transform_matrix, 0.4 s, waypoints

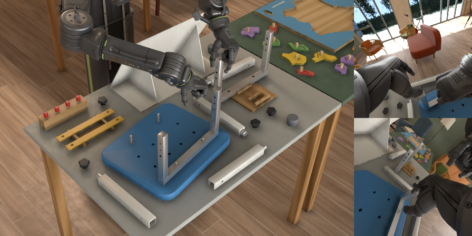R 554 -163 207, 0 0 -100, 1 100 0, 23, tips 12 15 104, 13 63 106, 5 36 62, -9 34 55, -18 33 50. L 589 -83 312, 8 -41 -91, -99 -14 -2, 23, tips 13 -15 105, 13 -64 105, 5 -36 62, -8 -34 55, -18 -33 50. Base. Camera 1412 -1036 1203, -55 52 -66, 68 73 1
right matrix: -1.000 0.010 -0.003 0.554 0.010 1.000 -0.001 -0.163 0.003 -0.001 -1.000 0.207; gripper: 0.023; thumb: 0.012 0.015 0.104; index: 0.013 0.063 0.106; middle: 0.005 0.036 0.062; ring: -0.009 0.034 0.055; little: -0.018 0.033 0.050
left matrix: 0.124 -0.989 0.077 0.589 -0.899 -0.145 -0.413 -0.083 0.419 -0.018 -0.908 0.312; gripper: 0.023; thumb: 0.013 -0.015 0.105; index: 0.013 -0.064 0.105; middle: 0.005 -0.036 0.062; ring: -0.008 -0.034 0.055; little: -0.018 -0.033 0.050
base: 0.000 0.000 0.000

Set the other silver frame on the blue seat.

right matrix: -1.000 0.009 -0.004 0.554 0.009 1.000 -0.001 -0.162 0.004 -0.001 -1.000 0.308; little: -0.017 0.033 0.049
left matrix: 0.124 -0.989 0.076 0.589 -0.899 -0.145 -0.412 -0.084 0.419 -0.017 -0.908 0.412; middle: 0.005 -0.036 0.061
